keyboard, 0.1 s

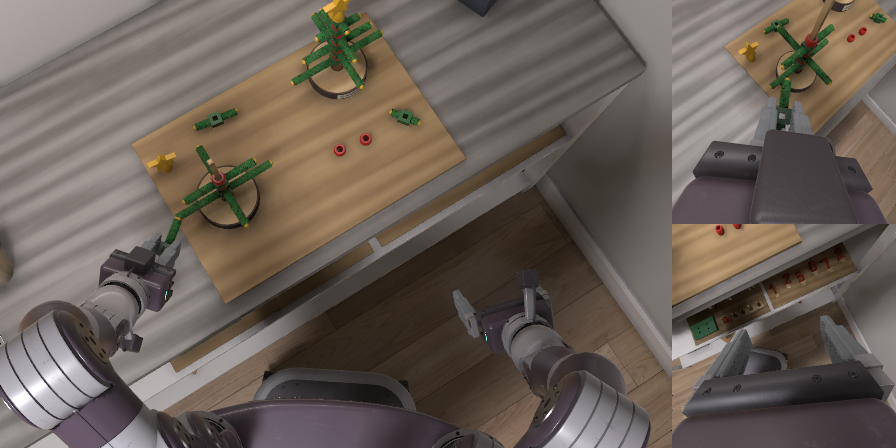R 247 1193 167, -17 80 57, 96 0 29, 94. L -257 1178 233, 22 73 65, 95 0 -32, 21. Base. Camera 2163, 1 97 22, 100 -1 0

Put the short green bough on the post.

L> d2 r11 w9 q4 x21
